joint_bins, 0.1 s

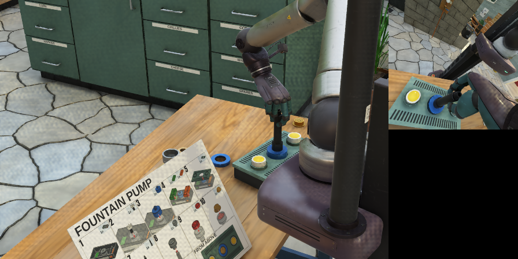R joints 59 56 44 87 143 -92 10, 382 -246 170, -1 0 -100, -97 24 1, 16, tips 11 30 124, 25 61 126, 6 62 125, -10 43 56, -22 42 51. Torso joints 742. Base. Camera -495 982 1017, 61 -61 -50, -73 -68 -4

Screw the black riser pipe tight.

128 128 128 128 128 128 128 87 129 124 128 128 133 128 128 132 128 128 127 129 127 128 130 128 128 128 128
